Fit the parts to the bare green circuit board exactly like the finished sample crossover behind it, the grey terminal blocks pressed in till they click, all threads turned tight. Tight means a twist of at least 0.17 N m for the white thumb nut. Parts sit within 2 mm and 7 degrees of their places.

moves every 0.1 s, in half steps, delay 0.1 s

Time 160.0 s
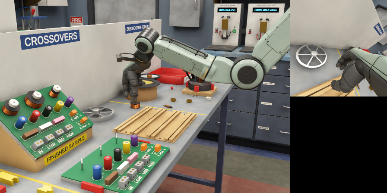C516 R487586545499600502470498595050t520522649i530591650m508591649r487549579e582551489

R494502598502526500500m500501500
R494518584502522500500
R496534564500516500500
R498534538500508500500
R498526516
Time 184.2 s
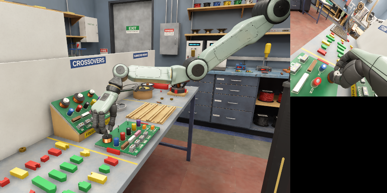C516 R460593432500600500443500418016t520538649i531572650m509573649r487552568e558531465

R500504500
hold
hold
hold
R502500500
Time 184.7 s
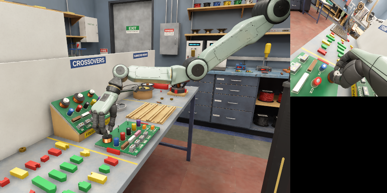C516 R459593432500600500443500418016t520538649i531572650m509573649r487552568e558531465

hold
hold
R500500502
hold
hold
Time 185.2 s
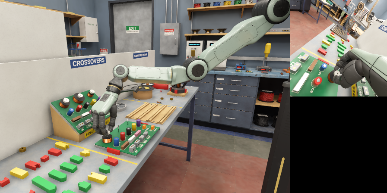C516 R460593432500600500443500418016t520538649i531572650m509573649r487552568e558532466

hold
R500500498
hold
hold
R500498500
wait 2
R500502500
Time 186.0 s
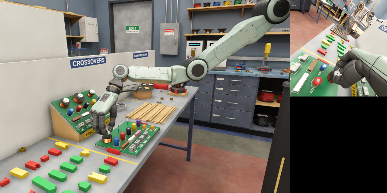C516 R460593432500600499443500418016t520538649i531572650m509573649r487552568e558531465

R500504500
R500508500
R500510500
R500508500
hold
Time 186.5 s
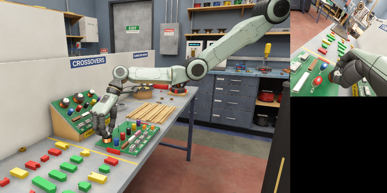C516 R460595432500600500443500418016t520537649i531572650m509573649r487552568e558531465

hold
Rt500507498i499498499m500496498
Rt501500500i500499500m500499500
R500498500t500499500i500501500m500501500
hold
R500498500t499500500i500502500m500501500
R502496498t499499500m500501500
R508500494498500502500t499496500i500505500m500505500
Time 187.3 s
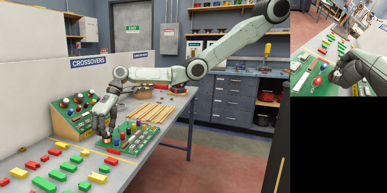C516 R459595432500600499443500418020t520535649i531574650m509575649r487552568e558531466

R518504490t500496499i500504500m500504500
R530504494498500502500
R532502504t500499500i500502500r500499502
R504502518t500501500r500498505
R470500530
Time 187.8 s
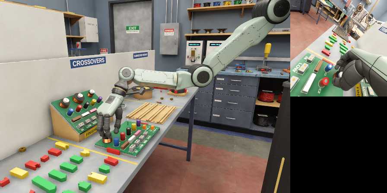C516 R465595431498600498444497417030t520531649i531578650m509582650r487551569e565539466

R452500538m499495499
R450502534m499493498
R460500500
R470498462i499495499m500500499
R488496452m500501500r500499503
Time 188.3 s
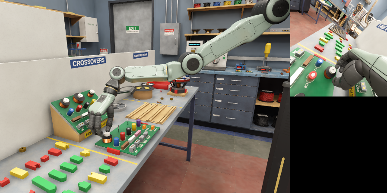C516 R454596434499600498444497417028t520532648i531580650m508578649r487550573e553525468

R510496474i499500500m500502501r500499505
R528502490i500501500
R532500484t505505500
R530500466t509505500
R536502478t511508500
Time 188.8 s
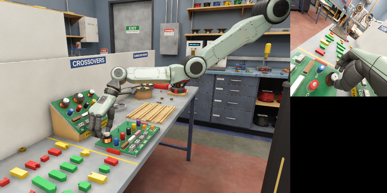C516 R458595429498600498443497418036t512525649i531580650m508579650r487549577e556529464

R546502508t512514499
R532502534t506512498
R494500544t499501500r500499501
R464500542t496497500r500499502
R452500538
